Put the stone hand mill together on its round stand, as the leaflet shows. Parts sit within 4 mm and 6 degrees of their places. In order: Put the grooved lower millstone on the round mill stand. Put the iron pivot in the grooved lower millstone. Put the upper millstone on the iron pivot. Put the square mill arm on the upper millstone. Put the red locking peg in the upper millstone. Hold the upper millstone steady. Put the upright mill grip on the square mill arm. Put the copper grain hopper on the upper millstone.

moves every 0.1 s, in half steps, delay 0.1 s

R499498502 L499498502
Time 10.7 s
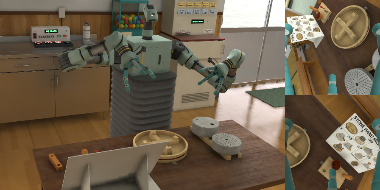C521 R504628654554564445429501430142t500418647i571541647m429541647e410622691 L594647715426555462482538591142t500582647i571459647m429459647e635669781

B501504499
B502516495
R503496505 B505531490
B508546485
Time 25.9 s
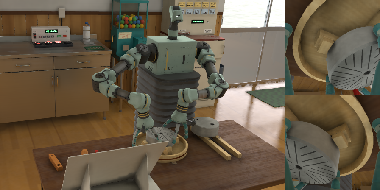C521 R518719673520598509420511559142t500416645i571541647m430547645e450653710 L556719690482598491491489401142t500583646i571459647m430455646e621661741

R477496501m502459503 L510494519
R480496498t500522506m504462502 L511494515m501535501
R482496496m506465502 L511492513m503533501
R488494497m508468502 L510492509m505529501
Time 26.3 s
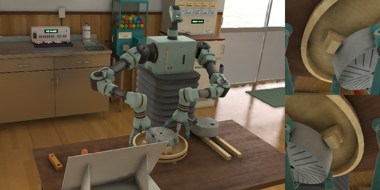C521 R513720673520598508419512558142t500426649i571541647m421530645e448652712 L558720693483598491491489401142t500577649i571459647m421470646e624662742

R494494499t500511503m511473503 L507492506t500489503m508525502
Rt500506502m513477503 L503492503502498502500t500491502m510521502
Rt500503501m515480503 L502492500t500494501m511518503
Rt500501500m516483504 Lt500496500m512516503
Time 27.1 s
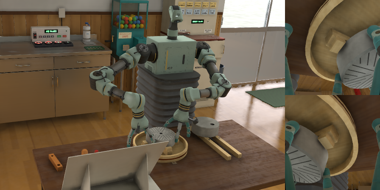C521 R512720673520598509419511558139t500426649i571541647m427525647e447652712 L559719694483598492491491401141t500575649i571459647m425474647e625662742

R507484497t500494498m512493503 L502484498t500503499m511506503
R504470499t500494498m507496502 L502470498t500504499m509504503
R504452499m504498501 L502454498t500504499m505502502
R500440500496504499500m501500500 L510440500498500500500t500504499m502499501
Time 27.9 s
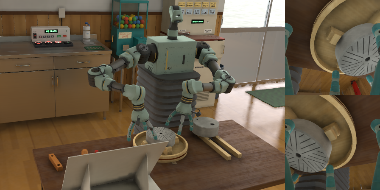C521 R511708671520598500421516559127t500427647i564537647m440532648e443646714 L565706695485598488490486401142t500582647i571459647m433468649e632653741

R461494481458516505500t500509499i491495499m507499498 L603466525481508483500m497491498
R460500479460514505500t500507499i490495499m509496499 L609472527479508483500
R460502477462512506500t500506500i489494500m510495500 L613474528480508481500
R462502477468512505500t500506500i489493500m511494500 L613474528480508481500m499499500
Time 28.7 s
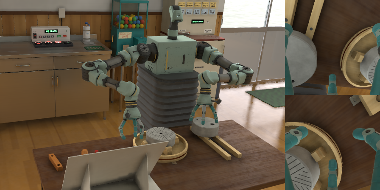C521 R497709661511592463428533561079t500446646i539523646m462522647e434643723 L600698702503594466476467408142t500582647i571459647m429459647e661643755

R461504475490510508500t500508500i490494500m510494500 L612474530479508483500e577456567
R461504475494508507500t500512500i490494500m510494500 L612474530479508483500e579470577
R461502475497508505500t500512500i490494500m510494500 L613476528479508483500
R459502474501508506500t500512500i490494500m510494500 L609476527479506483500
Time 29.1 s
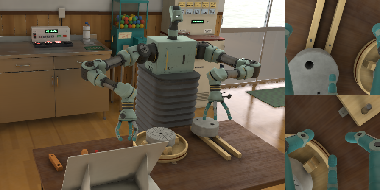C521 R491710657505591459430533563052t500459647i527516646m474515647e433643724 L619694706510589455469460414142t500582647i571459647m429459647e674636767

R459502472503508507500t500512500i495497500m505497500 L599478525481506483500
R459502472507508506500t500512500i496498500m504498500 L581482521485504486500
R459502472509506504500t500511500i497498500m502499500 L560486516488504489500
R460502470516506504500t500506498i489494496m512493496 L537490510
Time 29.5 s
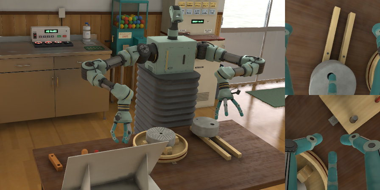C521 R484711652501592461432529567033t500474647i521512646m480512647e434643723 L633691709516583446463455419142t500582647i571459647m429459647e682634779

R460504470520506502500t500502500i498499500m501499500 L519494506
R460502470526506502500t500508498i492495497m509495496
R458502470531506499500t500517493i483490490m517490489
R461502473535506498500t500501500i500500501m499500500
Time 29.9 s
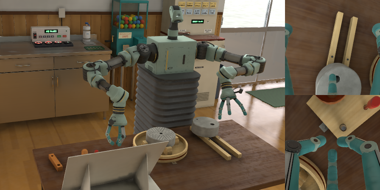C521 R477712647499597474434519573009t500484644i510506642m491505642e437644720 L636690710516582445462454420142t500582647i571459647m429459647e684634782

R463500473535506498500t500494503i509505504m490506504
R472500479530504496500
R479498485521504499500
R489498493513502499500
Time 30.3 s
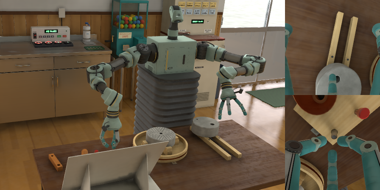C521 R472713643501600492436507577026t500479647i518510646m482510646e444645713 L636690710517582445462454420142t500582647i571459647m429459647e684634782

hold
R498496502
hold
hold
hold
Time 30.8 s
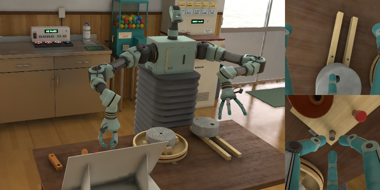C521 R471713643500600494436504577027t500478647i519511646m481511646e445645712 L636690710517582445462454420142t500582647i571459647m429459647e684634782

hold
hold
R503496505 L503498503
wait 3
R502496502
hold
hold
R502500502
R502504502
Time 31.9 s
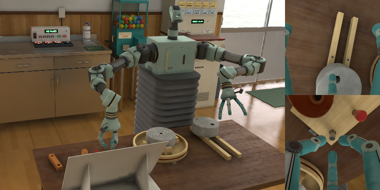C521 R471713643500600494437504577027t500478647i519511646m481511646e445645712 L636690710517582445462454420142t500582647i571459647m429459647e684634782

R503512503
R503518503502500500500
R503526503
R502532502
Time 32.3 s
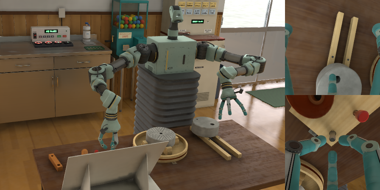C521 R471715643500600495437504577027t500478647i519511646m481511646e446646712 L636690710517582445462454420142t500582647i571459647m429459647e684634782

R502534502
R502532502t500504500i497498500m502499501
R502524502t500505500i496498500m503498501
R502516502t500505500i496498500m504498500
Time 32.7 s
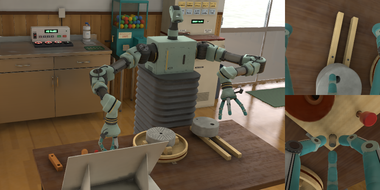C521 R471722643500600495436504577025t500480647i518510646m482511647e448649711 L636690710517582445462454420142t500582647i571459647m429459647e684634782

Rt500505500i496498500m505497500
Rt500505500i496498500m505497500 L502498502
Rt500505500i496498500m504497500
Rt500505500i496498500m505497500
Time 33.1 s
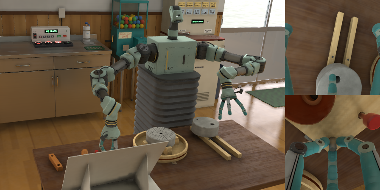C521 R471723643500600495436504577013t500486647i513508647m487508647e448650711 L636690710516582445462454420142t500582647i571459647m429459647e684634782

Rt500500499i500499500m505497500
Rt500503498i497498498m503498498
Rt500506497i492496496m507496496
Rt500508497i490495495m507496495
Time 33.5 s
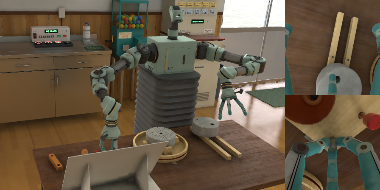C521 R471723643500600495436504577011t500487647i513507647m489506647e448650711 L636690710517582445462454420142t500582647i571459647m429459647e684634782

hold
hold
R501492504
R501484504
R501472504
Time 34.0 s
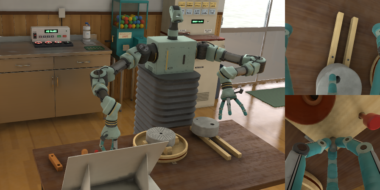C521 R471723643500600495436504577009t500489647i512507647m489506647e448650711 L636691710517582445462454420142t500582647i571459647m429459647e684634782

R502458502
R502442502
R501430504i491494495m508496495
R510424509t500507497m509495495
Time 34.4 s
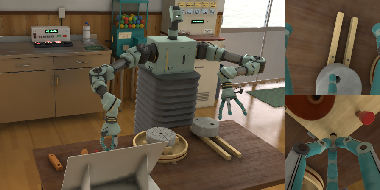C521 R471717643500600495436504577009t500489647i512507647m489506647e447648711 L636691710517582445462454420142t500582647i571459647m429459647e684634782

R525426518t500508496i489493494m510494494
R550436532i488493493m511494494
R572448545t500506497i492495495m507496496
R594462556
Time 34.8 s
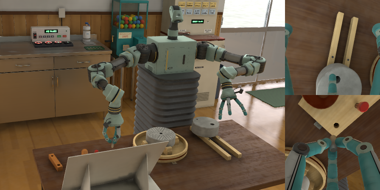C521 R478705646500600495436504577009t500489646i512507646m489506646e444642712 L636690710517582445462454420142t500582647i571459647m429459647e684634782

R604470565
R612476568
R614478569
R616480569
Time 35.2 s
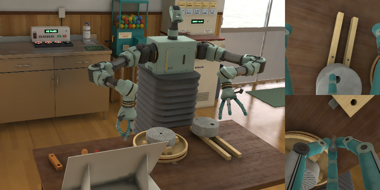C521 R495701657500600495436504577009t500489646i512507646m489506646e446642711 L636691710517582445462454420142t500582647i571459647m429459647e684634782

R614484569
R615488571
R613492571
R615494571
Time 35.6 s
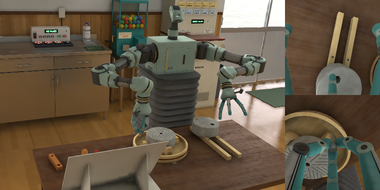C521 R513699668500600495437504577009t500489646i512507646m489506646e452644706 L636691710517582445462454420142t500582647i571459647m429459647e684634782

R614496569
R606496565
R593496558
R572496545
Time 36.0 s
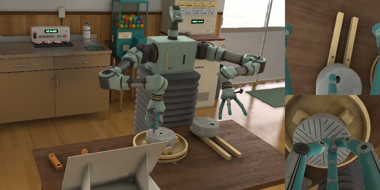C521 R531699678500600495437504577009t500489646i512507646m489506646e463647700 L636691710516582445462454420142t500582647i571459647m429459647e684634782

R548498531
R525498518
hold
R503496505
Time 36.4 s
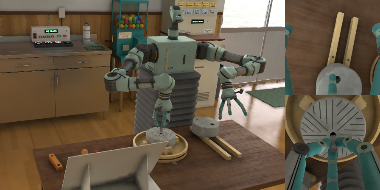C521 R537699682500600495437504577009t500489646i512507646m489506646e468648698 L636691710516582445462454420142t500582647i571459647m429459647e684634782

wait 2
R500498502
R500500500502500500500
R500504500
R500508500504500499500
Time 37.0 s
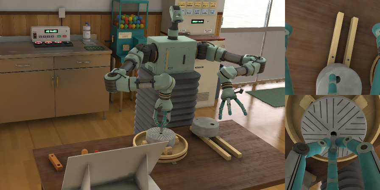C521 R537699682500600496437503577009t500489646i512507646m489506646e469648698 L636691710516582445462454420142t500582647i571459647m429459647e684634782

R500514500
R500520500
R500524502
R502526502
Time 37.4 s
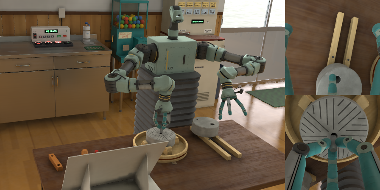C521 R537702682500600498437502577009t500489646i512507646m489506646e468650699 L636691710516582445462454420142t500582647i571459647m429459647e684634782

R502526502
R500524502
R500518502
R500512502t500504498i494496497m506497497
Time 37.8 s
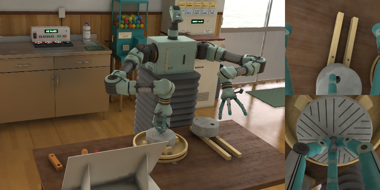C521 R537707682500600498436502577009t500489646i512507646m489506646e469653699 L636691710516582445462454420142t500582647i571459647m429459647e684634782

Rt500501499i498499499m502499499
Rt500499500i501500500m499500500
Rt500498500i502501500m498501500
Rt500497500i503502500m497502500
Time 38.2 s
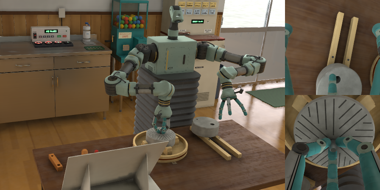C521 R537708682500600497436502577012t500487647i514508647m488507647e468653700 L636691710516582445462454420142t500582647i571459647m429459647e684634782

Rt500496500i503502500m496502500
Rt500491500i507504500m493504500
R500496502i504502500
hold
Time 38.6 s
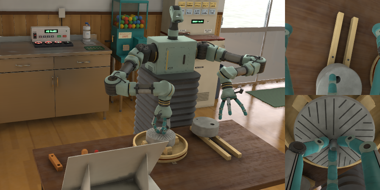C521 R537708682500600497436502577024t500480647i518511646m483510647e469653699 L636691710516582445462454420142t500582647i571459647m429459647e684634782

hold
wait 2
R500490502 L499498504500502500500
R499482504 L499500506502502500500
R503470507 L498504508505504503500
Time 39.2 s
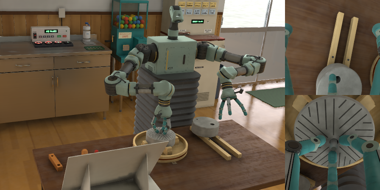C521 R537708682500600497437502577029t500477647i519511646m480511647e468653699 L636691710516582445461454420142t500582647i571459647m429459647e684634782

R506462510498502498500t500496500i504502500m496502500e507492495 L498508510511506507500
R514460518495504495500t500487500i511507500m489506500 L497510514515510507500
R520466527492506492500t500480500i518510500m482510500 L496512516516512510500
R528480539486506489500t500476500i522513500m478513500 L496514518516512510500
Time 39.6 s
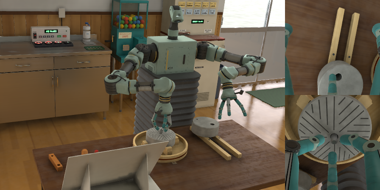C521 R538702683502600496438504578044t500469647i526515647m474515647e469651699 L636692711512586450460458419142t500582647i571459647m429459647e685635784

R534492549485508486500t500474500i524514500m476514500 L496514518518512510500
R538502552485508484500t500474500i524514500m476514500 L496514518518512510500
R539504554489510485500t500475500i524514500m476514500 L496514516518512510500
R539506552493510486500t500478499i521512499m480512499 L496514516518512510500
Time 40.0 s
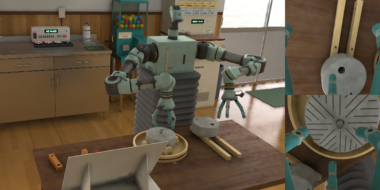C521 R544701690509599488442515580110t500436647i554531647m446531648e470655700 L635695714504591458456464418142t500582647i571459647m429459647e685635785

R541504552499510487500t500485499e524518495 L496514516518512510500
R541506552503508488500t500494499e530514494 L496514516518512510500
R539504552504508491500t500498500 L496514518518512510500
R539504552504508491500e537512492 L496514518518512510500
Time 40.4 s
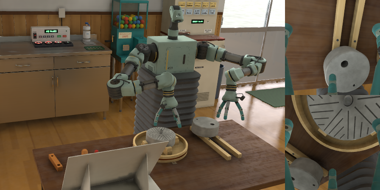C521 R551702698515598486447520583142t500419646i571541646m429541646e474658699 L634698716496594468453469417142t500582647i571459647m429459647e686636786

R539504552506508491500e535512491 L496514518516512510500
R541506552506508491500e539512490 L495516515516512510500
R542506551508508494500 L495514515518512510500
R542506551508508494500 L495516515518512510500
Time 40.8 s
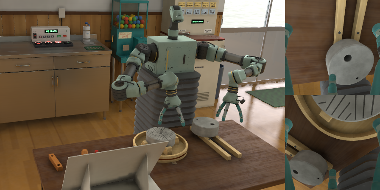C521 R557703705519597488452520585142t500418646i571541646m429541646e478659698 L634700719489596476449474418142t500582647i571459647m429459647e686636786

R540504550508508494500e545512494 L496514518518512510500
R539504552506508493500e545508494 L496516518518512510500
R539504552506508493500e547502492 L494514517518512510500
R539504552505508495500e549504491 L495514515518512510500
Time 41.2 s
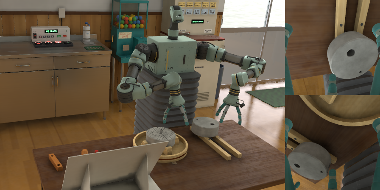C521 R564705715522597491457518588142t500418647i571541646m429541646e488662697 L633704722481598489445480419142t500582647i571459647m429459647e685637785

R539504552505508495500e553508494 L495514515516512510500
R540504550505508495500e555506494 L495514513516512510500
R540504550505508495500e555502494 L495512513515510507500
R540506550505508495500e557496494 L496508509511508507500
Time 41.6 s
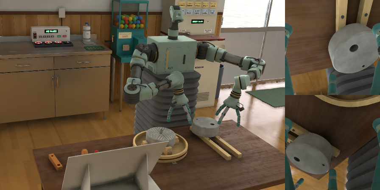C521 R571706723524597493462517591142t500418647i571541646m429541646e497662695 L632706724475597499440484421142t500582647i571459647m429459647e684639783

R539504552505506495500e559494495 L498504508507506504500
R538504550505506497500e554498496 L499502506
R533504544505506497500e551496499
R524502532e539494499
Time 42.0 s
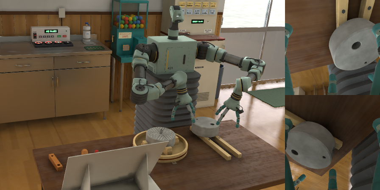C521 R577707730526596494465515592142t500418647i571541646m429541646e504662695 L631708725473596504438486423142t500582647i571459647m429459647e683639782

R516500522502504498500e525492498
Re513494499
R503498507 L498496502
hold
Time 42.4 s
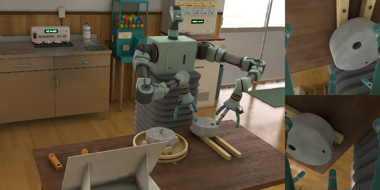C521 R581707734527596495468514594142t500418647i571541646m429541646e510660695 L632708726473596505438486423142t500582647i571459647m429459647e683639782

hold
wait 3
R496500499 L496496501
hold
hold
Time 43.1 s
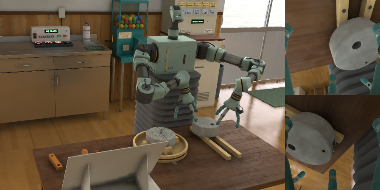C521 R581708734527596495468514594142t500418647i571541646m429541646e510660695 L631708726473596504438486423142t500582647i571459647m429459647e683639782

hold
hold
R498502502 L498504502
R498508502 L498510502
R497522503 L498524502
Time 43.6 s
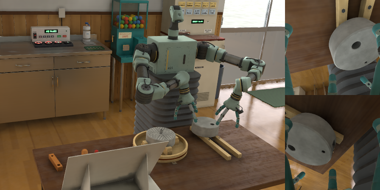C521 R580708734527596495468514594142t500418647i571541646m429541646e510661695 L631708726473596504438486423142t500582647i571459647m429459647e683639782

R498534502 L498534502
R498546502 L498546502
R500552502 L496552501
R502552500 L491554502
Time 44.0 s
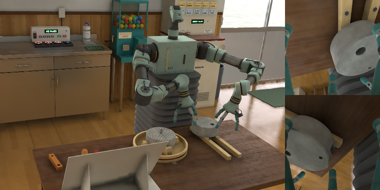C521 R580715734527596495467513594142t500418647i571541646m429541646e508665696 L631715726473596505438486423142t500582647i571459647m429459647e682643782

R508546500e496520509 L487546501500500500500
R513534499e505506503 L483534504
R521522497e515494497 L476522505
R526510496 L470512506
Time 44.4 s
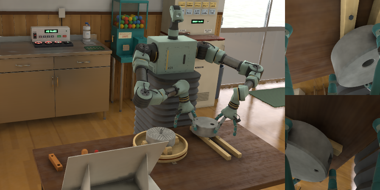C521 R582722734527596495468514594142t500418647i571541646m429541646e509667698 L629722726473596505438486423142t500582647i571459647m429459647e681647781

R530502494 L466504507
R530498494 L466498507
R530496494 L463496508
R530494496t500502501 L465498509m499505500
